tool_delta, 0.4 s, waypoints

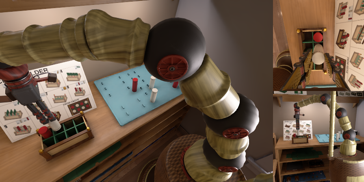R -329 459 288, 0 100 0, -55 0 84, 33. Base. Camera 1458, 5 72 69, 100 -7 0

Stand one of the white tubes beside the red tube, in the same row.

R500500543500500500467 B500500500
